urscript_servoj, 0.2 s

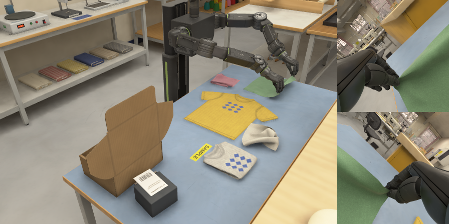R joints 98 24 -116 75 44 -41 80, 716 -105 65, 30 2 -95, 95 7 30, 0, tips 11 38 103, 21 39 104, 3 43 106, -11 38 102, -23 40 92. L joints 94 31 -110 81 40 -43 77, 703 129 64, 31 -3 -95, -95 8 -31, 0, tips 11 -36 105, 15 -46 106, 2 -40 106, -11 -38 102, -24 -40 92. Torso joints 613. Base. Camera 1201 -1581 882, -56 63 -55, 76 65 -4
servoj([1.7058, 0.4190, -2.0276, 1.3129, 0.7722, -0.7075, 1.3926]) # right
rq_move(255) # right
set_thumb([0.011, 0.038, 0.103]) # right
set_index([0.021, 0.039, 0.104]) # right
set_middle([0.003, 0.043, 0.106]) # right
set_ring([-0.011, 0.038, 0.102]) # right
set_little([-0.023, 0.040, 0.092]) # right
servoj([1.6476, 0.5416, -1.9187, 1.4170, 0.6977, -0.7442, 1.3381]) # left
rq_move(255) # left
set_thumb([0.011, -0.036, 0.105]) # left
set_index([0.015, -0.046, 0.106]) # left
set_middle([0.002, -0.040, 0.106]) # left
set_ring([-0.011, -0.038, 0.102]) # left
set_little([-0.024, -0.040, 0.092]) # left
set_torso([0.613])
set_base([0.000, 0.000, 0.0000])

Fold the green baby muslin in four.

servoj([1.6501, 0.3705, -2.0280, 1.1927, 0.7131, -0.6459, 1.4122]) # right
set_thumb([0.015, 0.053, 0.096]) # right
set_index([0.017, 0.031, 0.101]) # right
set_middle([0.004, 0.036, 0.103]) # right
set_little([-0.023, 0.041, 0.092]) # right
servoj([1.5987, 0.5036, -1.9070, 1.3280, 0.6181, -0.7013, 1.3761]) # left
set_thumb([0.015, -0.060, 0.096]) # left
set_index([0.016, -0.033, 0.101]) # left
set_middle([0.004, -0.033, 0.102]) # left
set_little([-0.023, -0.040, 0.092]) # left
